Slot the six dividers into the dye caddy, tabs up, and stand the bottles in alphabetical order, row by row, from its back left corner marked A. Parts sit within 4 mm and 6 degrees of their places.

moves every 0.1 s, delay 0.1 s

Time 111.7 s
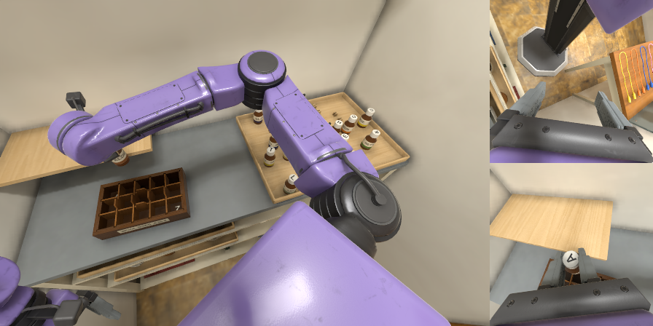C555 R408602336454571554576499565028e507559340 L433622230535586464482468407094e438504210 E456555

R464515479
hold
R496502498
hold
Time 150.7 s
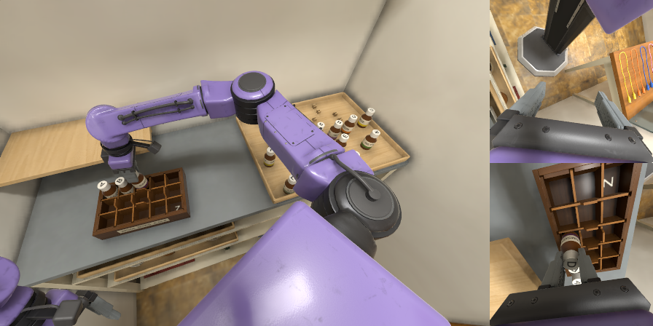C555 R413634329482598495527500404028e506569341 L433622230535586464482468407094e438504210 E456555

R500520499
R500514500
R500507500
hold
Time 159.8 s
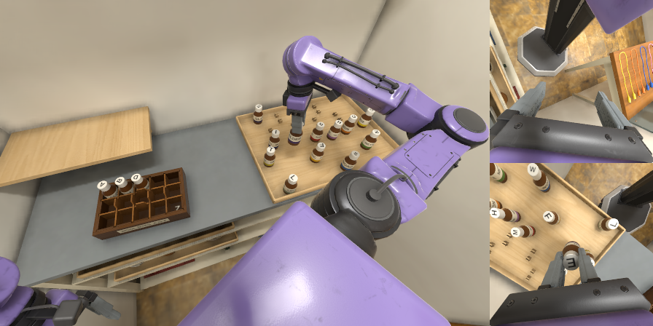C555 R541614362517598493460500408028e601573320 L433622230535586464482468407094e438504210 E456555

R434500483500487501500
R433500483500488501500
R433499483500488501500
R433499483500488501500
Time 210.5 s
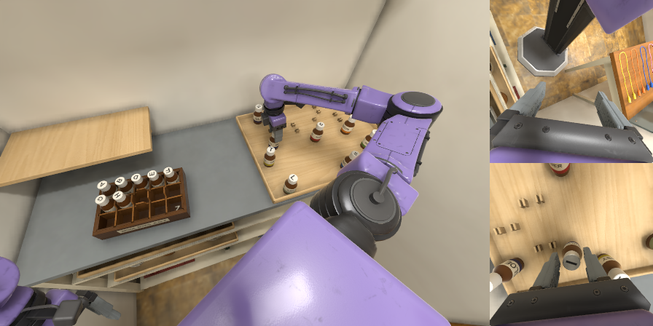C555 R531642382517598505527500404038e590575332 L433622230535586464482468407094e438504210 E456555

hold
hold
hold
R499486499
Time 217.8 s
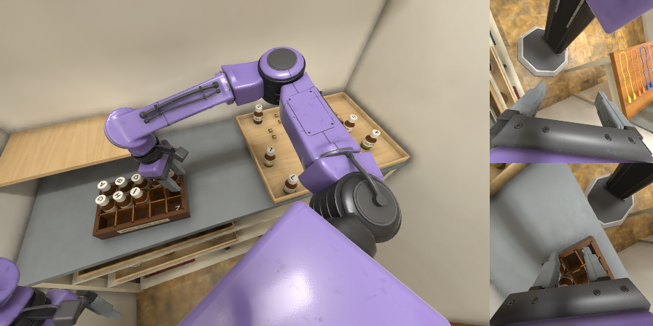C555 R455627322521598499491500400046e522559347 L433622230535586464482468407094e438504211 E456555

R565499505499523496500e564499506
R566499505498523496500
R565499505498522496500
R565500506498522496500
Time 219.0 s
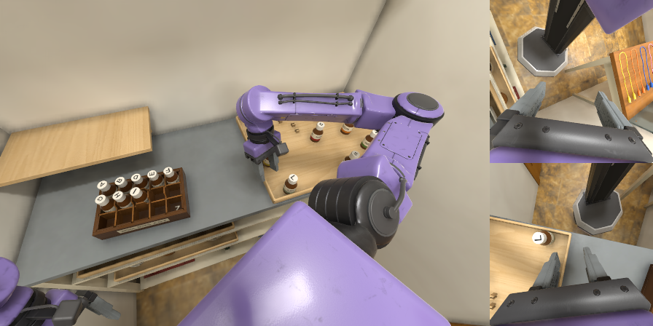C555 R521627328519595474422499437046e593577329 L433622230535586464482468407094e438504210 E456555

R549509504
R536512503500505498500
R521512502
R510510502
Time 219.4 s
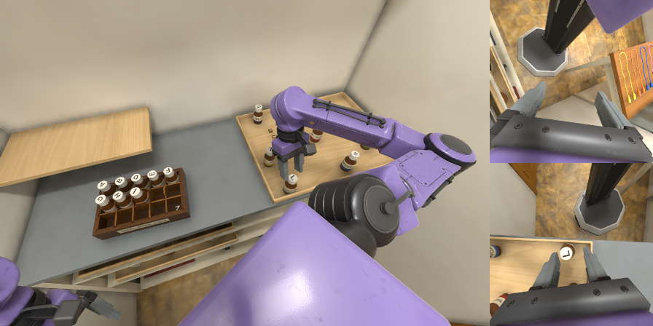C555 R538630329516594471414499448046e605587311 L433622230535586464482468407094e437504211 E456555

R503507501
hold
R500501500
hold
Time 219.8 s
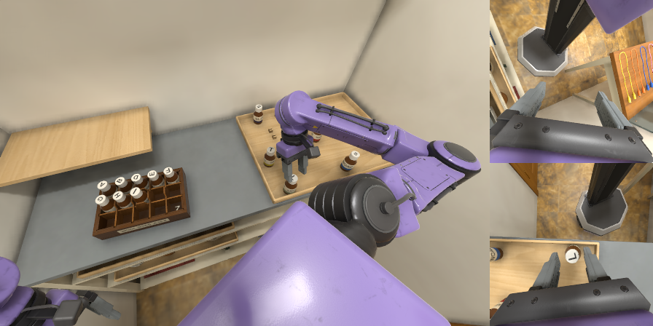C555 R541633330517594471414500449046e606588309 L433622230535586464482468407094e438504210 E456555

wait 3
R500508500
R501516500499500500500
R501522500
R501523500e498514495
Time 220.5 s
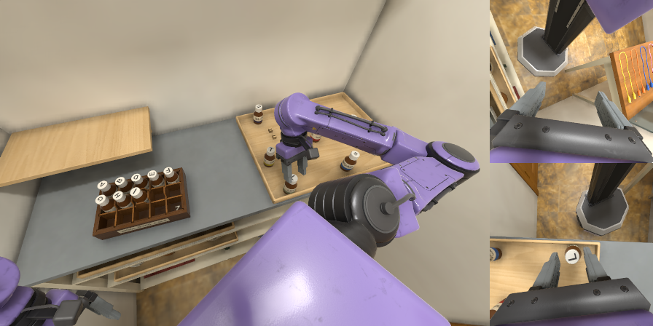C555 R541634330518594471414500449046e606589309 L433622230535586464482468407094e438504211 E456555

R500519499
R500513499
R500507500
R500503500
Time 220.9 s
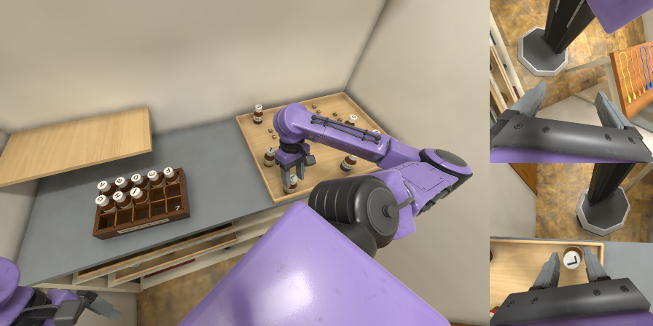C555 R541642330518594470414500449046e605593307 L433622230535586464482468407094e438504210 E456555

hold
R500500500500500500460
R500499500500500500460
R500499500500500500460
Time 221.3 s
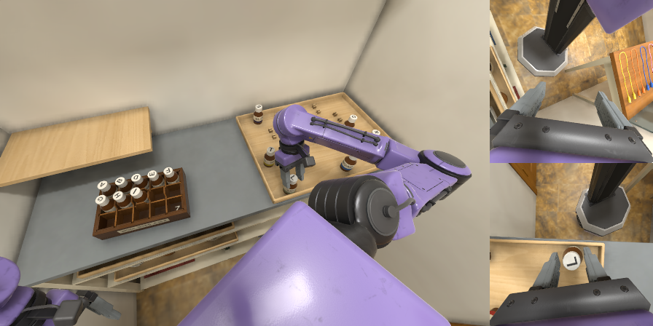C555 R541643330518594470414500449045e605593307 L433622230535586464482468407094e438504211 E456555

R500500500500500500490
R500500500500500500490
R499500500500500500490
hold
hold
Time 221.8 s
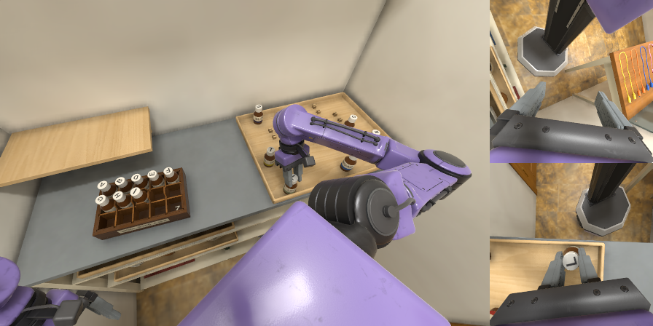C555 R541643330518594470414500449028e605593307 L433622230535586464482468407094e438504211 E456555

hold
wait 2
R500485500
R498469500
R489454502500497500500
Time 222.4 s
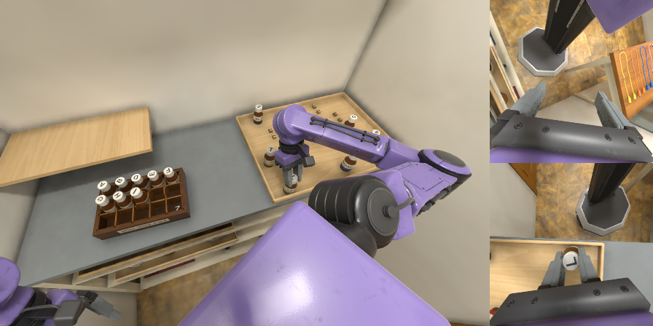C555 R541642330517594470414500449028e605593307 L433622230535586464482468407094e438504211 E456555

R477447504500493499500
R462451507500487499500
R449459509500481499500
R440470510499478500500
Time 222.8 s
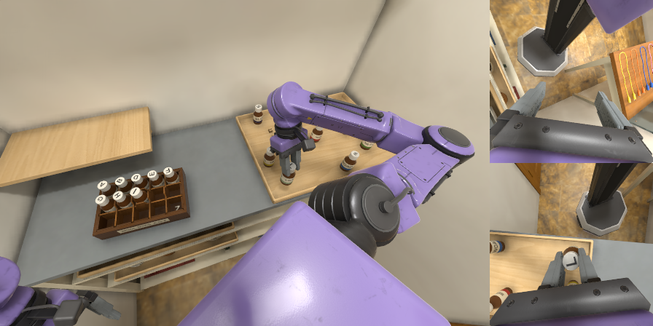C555 R534625331520594472418500443028e602582318 L433622230535586464482468407094e437504211 E456555

R435477510500476500500
R433484509500476501500
R432488507500476501500
R431492504500476501500
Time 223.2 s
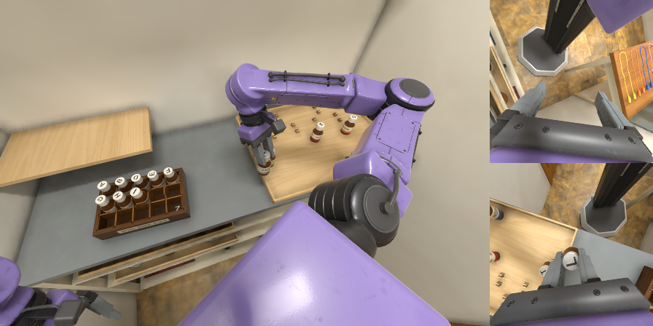C555 R514616334528593478436501423028e582568339 L433622230535586464482468407094e438504210 E456555

R430495502500475501500
R430498498500475501500
R430499495500475501500e423491510
R430500492501476501500e424498504
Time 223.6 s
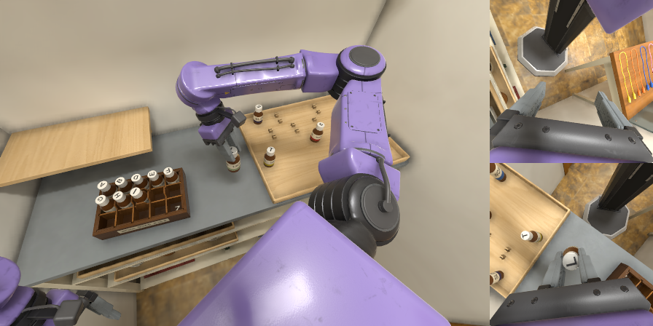C555 R490614336533593486461500408028e555558348 L433622230535587464482468407094e438504210 E456555

R431502489501475501500
R431503486500475501500
R432504484500475501500
R432505482500476501500e433510481
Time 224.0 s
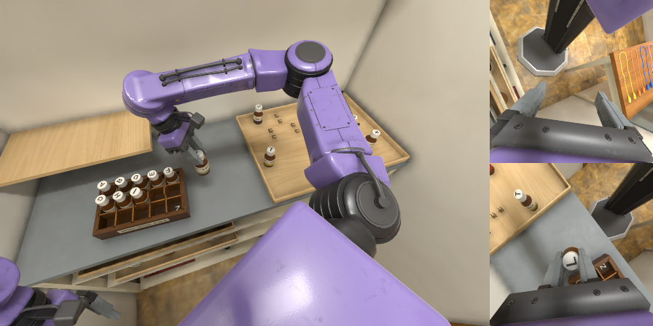C555 R466614332536593496489500401028e529557348 L433622230535587464482468407094e438504210 E456555

R433507480501476501500e435514476
R435511478500479501500e439519472
R440515479500483501500
R454521483501489501500
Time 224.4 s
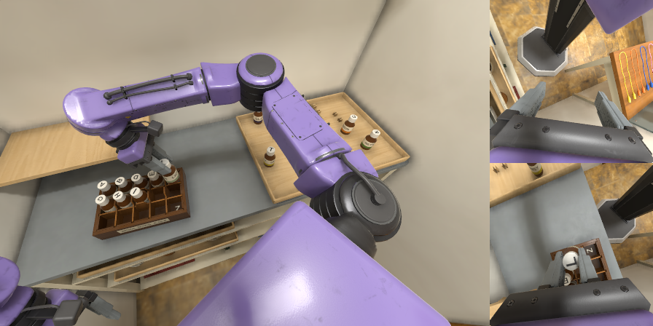C555 R443616326536593506517500401028e506561340 L433622230535587464482468407094e438504210 E456555

R469523489
R485520494
R494514499500499501500
R499508500
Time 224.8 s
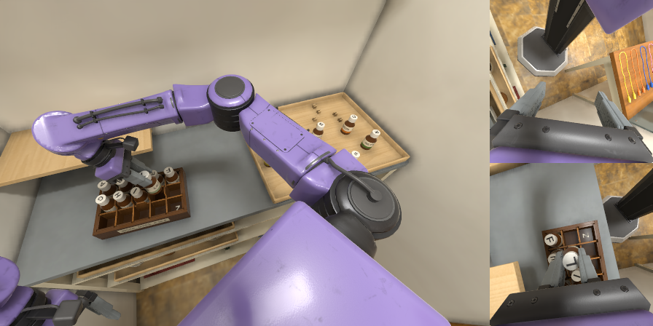C555 R431623321535593510526500403028e494567333 L434622230535586464482468407094e438504211 E456555

hold
hold
hold
hold
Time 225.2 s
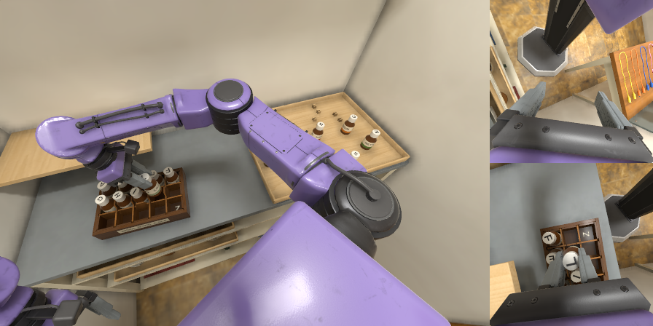C555 R430625321534594509527500404028e494568333 L433622230535586464482468407094e438504210 E456555

hold
hold
R499504500
R499508500
R499513500e500511500
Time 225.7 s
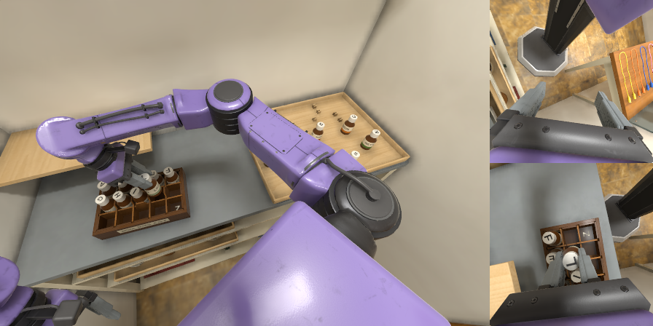C555 R430626321534594509527500404028e494568333 L433622230535586464482468407094e438504210 E456555

R500516500500500501500e501515502
R501520500
R501522500
R500524500
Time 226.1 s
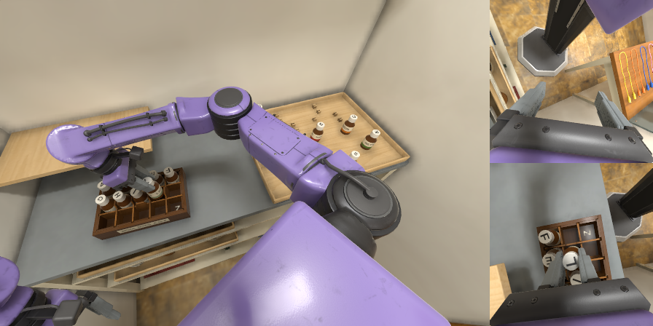C555 R430631321533594509527500404028e494573333 L433622230535586464482468407094e438504210 E456555

R500524499
R500519499
R500514499
R500507500
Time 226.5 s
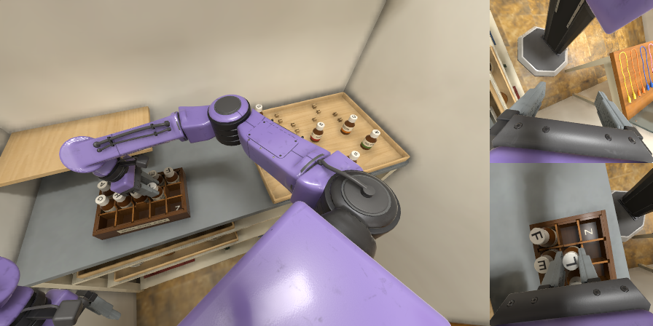C555 R430640321533594510527500404028e493577332 L433622230535586464482468407094e438504210 E456555

hold
hold
R500501500500500500510
R500501500500500500509
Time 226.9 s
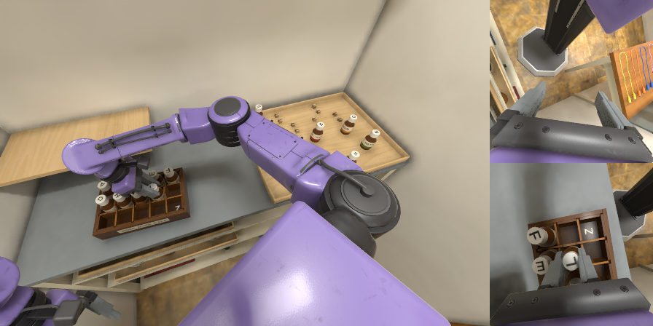C555 R430641321533594510527500404028e493578333 L433622230535586464482468407094e438504211 E456555

hold
hold
R501497500
R501485500e502494502
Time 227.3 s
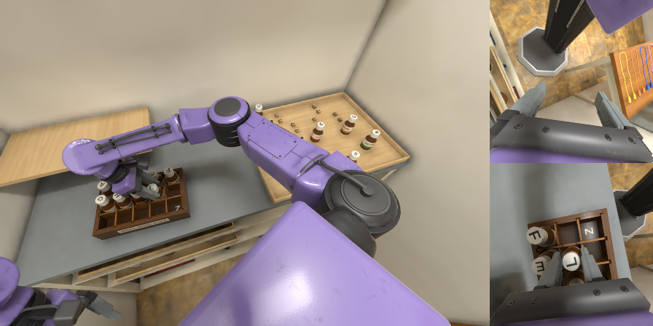C555 R430641321533594510527500404037e493578332 L433622230535586464482468407094e438504210 E456555

R502470501e503483504
R511456506e513474511
R524451512500501500500e523467518
R539455519499503500500e539469526
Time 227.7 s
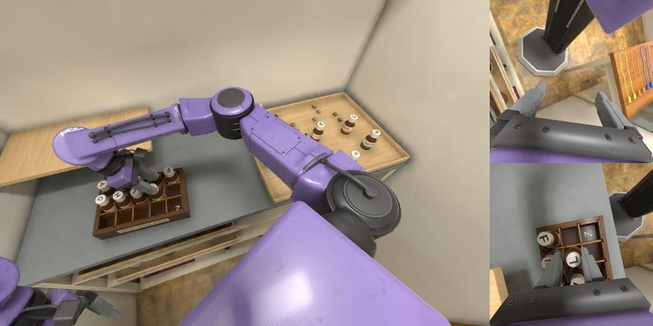C555 R432631322533594510527501404037e495574334 L434622230535586464482468407094e438504210 E456555

R551465524499504501509e550473529
R559475528499506501500e559480529
R562482529499506501500e564487526
R563487530499507501500e566492521
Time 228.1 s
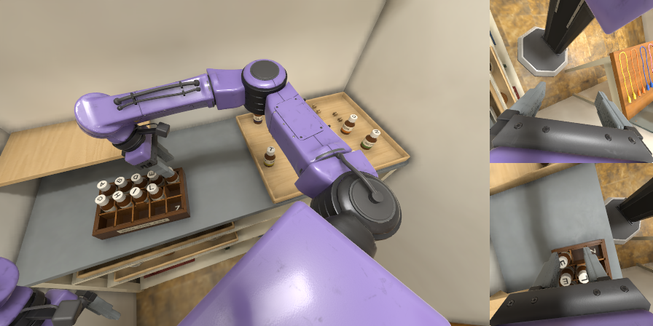C555 R446619329531595508523501403046e511564344 L433621230535586464482468407094e438504210 E456555

R564490530499507501500e568497516
R564493530499507501500e571502511
R564495530499507501500
R564497530499508501500
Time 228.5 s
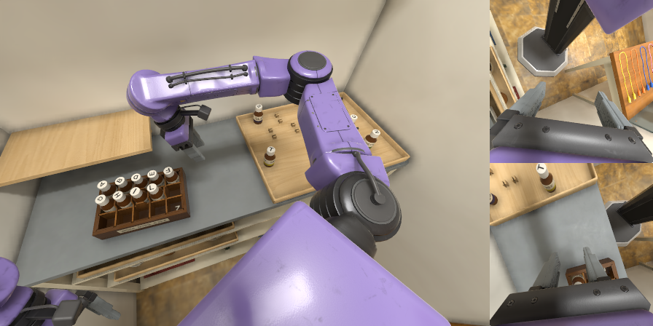C555 R470615341529596504514500401046e535563350 L433622230535586464482468407094e438504210 E456555

R564499530500508501500
R564499530500508502500e569509488
R565500530500507502500e566513483
R565500530500507501500e562513479
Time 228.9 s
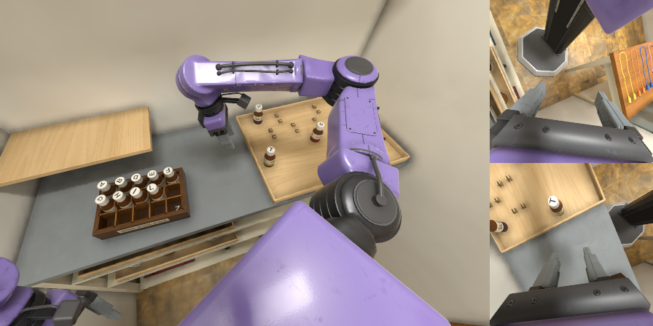C555 R489615350527596502506500400046e559565349 L433622230535586464482468407094e438504210 E456555

R565501530500507501500e558513475
R564500531500507501500
R564501531500507502500
R564501531500507502500
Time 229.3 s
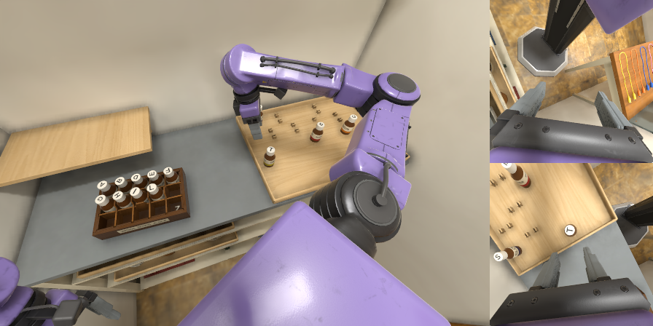C555 R514615362524597499497500400046e579569341 L433622230535586464482468407094e438504210 E456555

R565502531500507502500
R565503530500507501500
R565504531500507501500
R564505531501507501500
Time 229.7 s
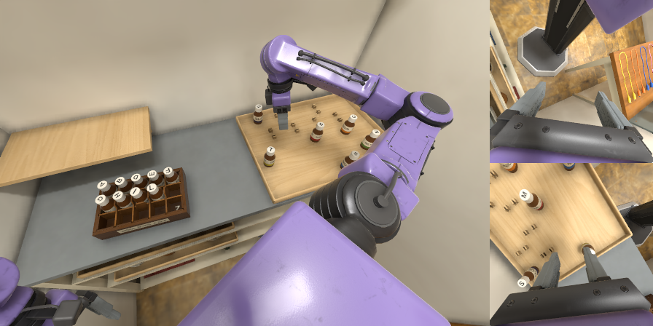C555 R536615372521598497488500401046e593574330 L433622230535586464482468407094e438504210 E456555

R564507531501507502500
R564511530501507502500
R563514530501507501500
R560521528501506501500
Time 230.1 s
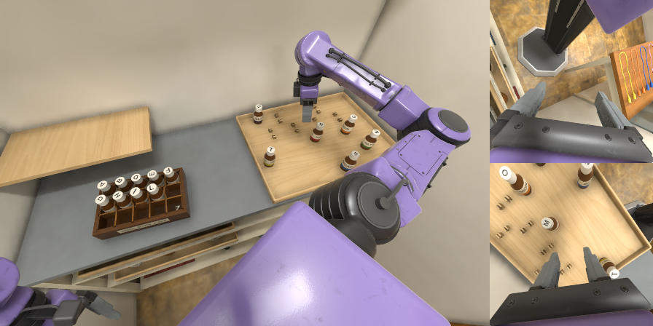C555 R557618383518598496480500402046e600577322 L433622230535586464482468407094e438504210 E456555

R554526526
R540531519
R526531512
R513525505
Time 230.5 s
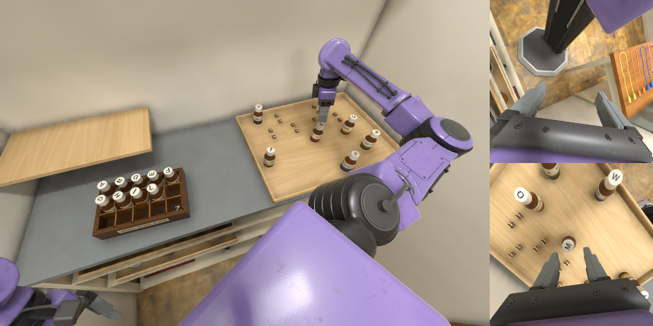C555 R573626390517599495476499403046e602581319 L433622230535586464482468407094e438504210 E456555

R505516502
R501508500500501500500
hold
R500501500
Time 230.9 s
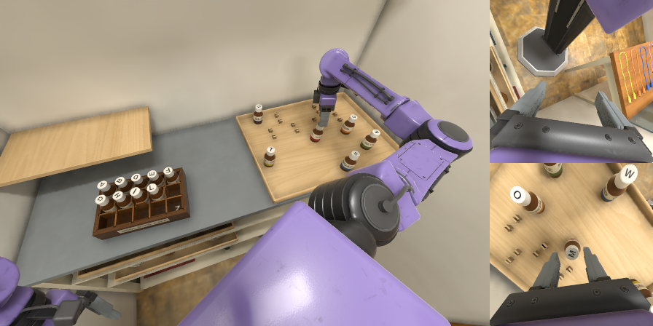C555 R576632392517598495476500403046e602582318 L433622230535586464482468407094e438504210 E456555

hold
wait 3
R501508500
R501516500501500500500
R501522499
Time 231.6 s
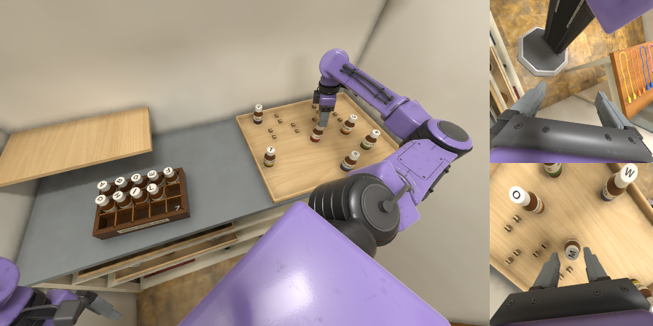C555 R576633392517598495475500403046e602582318 L433622230535586464482468407094e438504210 E456555

R500523499
R500519499
R500513500
R500507500
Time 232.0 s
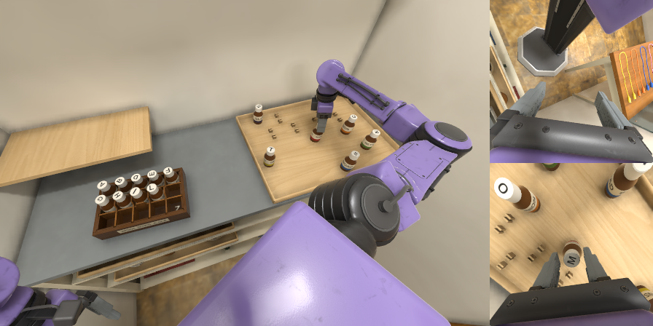C555 R577641392517599496475500403046e602582318 L433622230535586464482468407094e438504210 E456555

R500503500
hold
R500500500500500500460
R500500500500500500460
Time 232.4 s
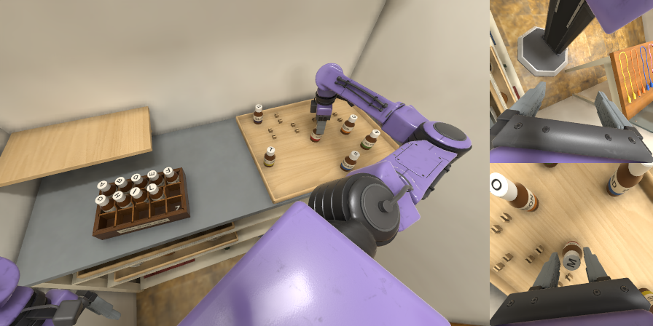C555 R577643392517599496475500403046e602583318 L433622230535586464482468407094e438504210 E456555

R500500500500500500462
hold
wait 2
R500485500
R498470499
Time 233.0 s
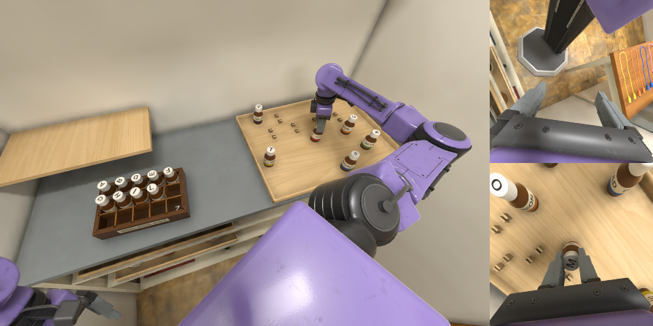C555 R577643392517599496475500403028e602583318 L433622230535586464482468407094e438504210 E456555

R489454495500499500500
R478448489500498499500
R464451482500496499500
R453459476499495499500
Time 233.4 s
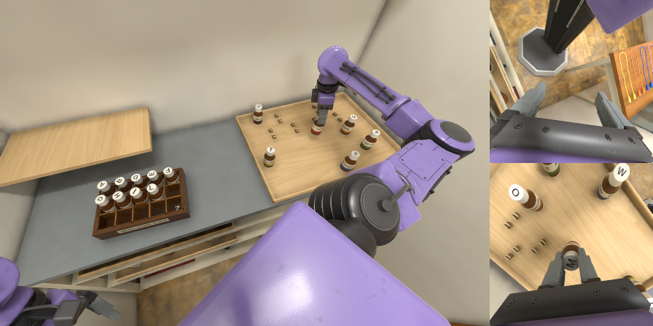C555 R574630390517599497476501403028e602581317 L433622230535586464482468407094e438504210 E456555

R445470473499494500500
R440477471499493500500
R438484470499492500500
R437488468499492500500
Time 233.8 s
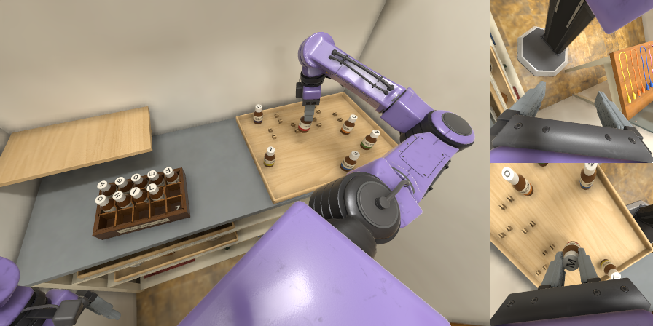C555 R554617380518598498484501401028e601578320 L433622230535586464482468407094e438504210 E456555

R437491468499492501500
R437494468499493501500
R436496468499493501500
R436498468499492500500
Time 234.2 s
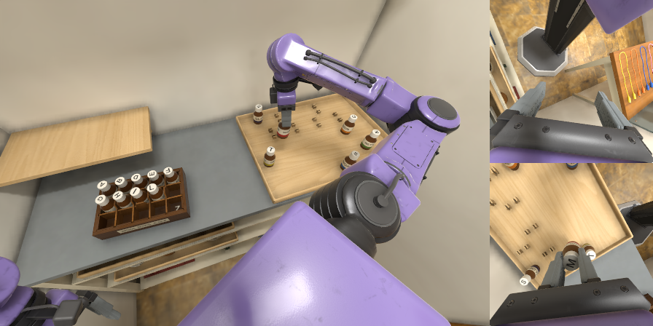C555 R533614370518598499493501400028e595574327 L433622230535586464482468407094e438504210 E456555

R436499467500492500500
R436499467500492500500
R436499467500492501500
R436500468499492501500
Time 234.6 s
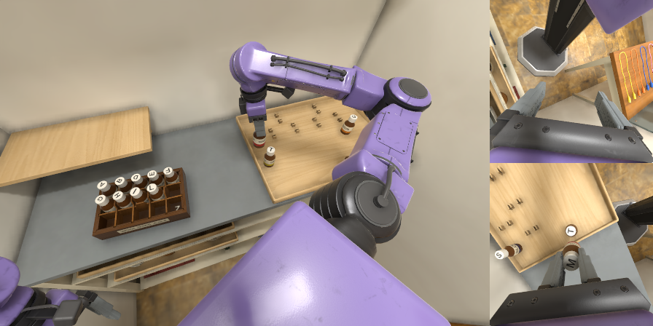C555 R511614359518598501502500400028e584570338 L433622230535586464482468407094e438504210 E456555

R436500468499493501500e447488525
R436501468500493501500e443490522
R436501468500492501500e439491518
R436502468500492501500e437494514
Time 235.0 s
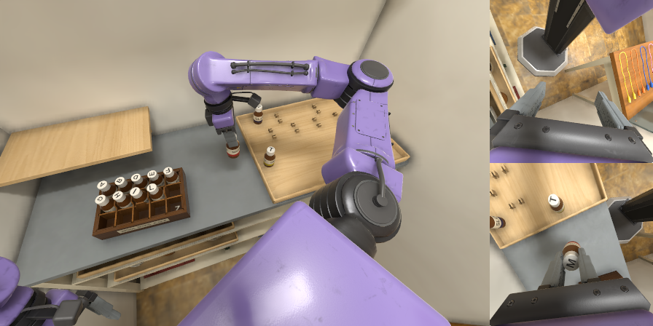C555 R492614350518598502510500400028e566566347 L433622230535586464482468407094e438504210 E456555

R436502467500492501500e434494509
R436504467500492501500e433496504
R436505467500493501500e433498499
R437507468500493501500e434501494
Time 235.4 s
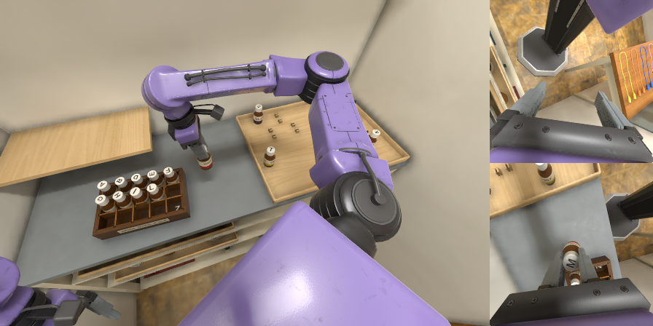C555 R470615339518598504519500402028e543563350 L433622230535586464482468407094e438504210 E456555

R439511469500494501500e435503489
R443514471e441506486
R456519477500498501500e453513487
R470522484e470516491
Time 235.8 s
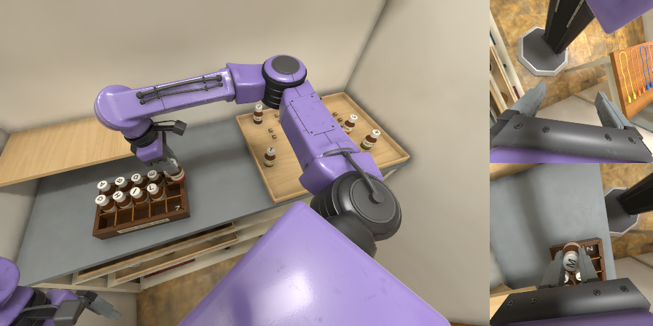C555 R447619327518598505526500404028e521564348 L433622230535586464482468407094e438504210 E456555

R484520492500499501500e484514495
R494514497e494507498
R498508499e497504499
hold
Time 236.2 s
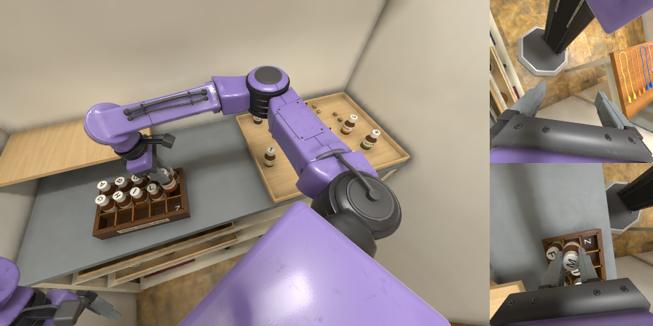C555 R442625324517598505527500404028e513568345 L433622230535586464482468407094e438504210 E456555

hold
hold
hold
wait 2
R501503499
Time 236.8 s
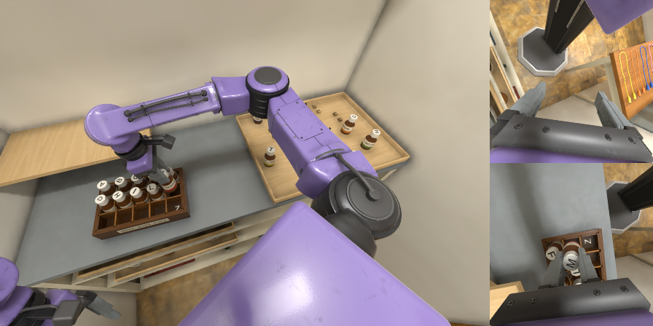C555 R442625324517598505527500404028e513568345 L433621230535586464482468407094e438504210 E456555

R501508499499501501500
R501513499
R501516500
R501520500500500500500
